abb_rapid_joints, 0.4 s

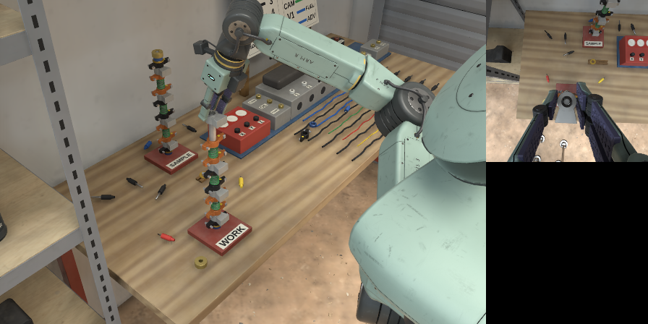R joints 57 109 -63 93 -79 95 30, 775 -38 1096, 37 8 -93, 22 -98 0, 29. Torso joints 612. Base. Camera -7 503 1674, 62 -50 -61, -63 -78 0
MoveAbsJ [57.2,109.4,-63.3,92.8,-79.1,95.2,29.7], vmax, fine, tool0;
g_MoveTo 29.0;
Set_torso [612.3];
Set_base [0.0,0.0,0.0];

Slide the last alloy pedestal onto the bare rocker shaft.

MoveAbsJ [58.8,106.1,-65.8,97.8,-81.5,92.0,31.5], vmax, fine, tool0;
g_MoveTo 23.6;
